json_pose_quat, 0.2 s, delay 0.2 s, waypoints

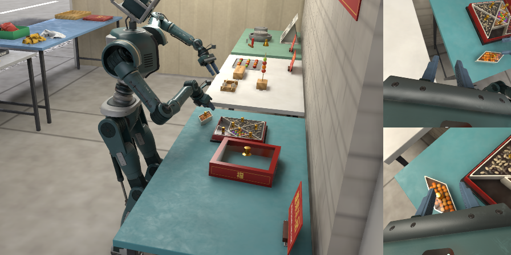R 410 134 95, 37 60 -71, 85 -52 0, 52. L 384 436 202, 63 -33 -70, -46 -89 0, 36. Base. Camera 785 -1944 903, -20 89 -41, 97 23 3
{"right": {"position": [0.410, 0.134, 0.095], "rotation": [0.184, -0.808, -0.452, -0.331], "gripper": 0.052}, "left": {"position": [0.384, 0.436, 0.202], "rotation": [0.093, 0.896, -0.220, 0.374], "gripper": 0.036}, "base": [0.000, 0.000, 0.000]}

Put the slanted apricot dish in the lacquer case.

{"right": {"position": [0.384, 0.138, 0.091], "rotation": [0.194, -0.793, -0.476, -0.326]}, "base": [-0.001, 0.000, 0.000]}
